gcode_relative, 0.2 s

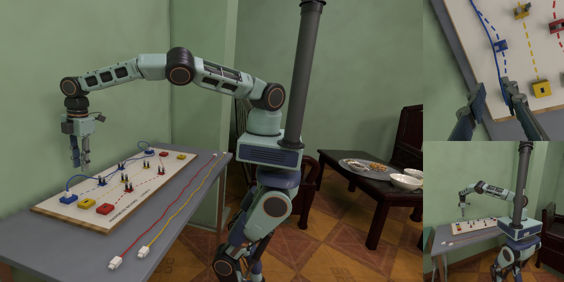R 641 348 125, 10 0 -99, -99 5 -10, 32. Base. Camera -54 883 456, 31 -90 -29, -94 -34 4

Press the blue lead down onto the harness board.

G91 G1 X0.0 Y0.0 Z0.0 A0.0 B0.0 C0.0 S32.5
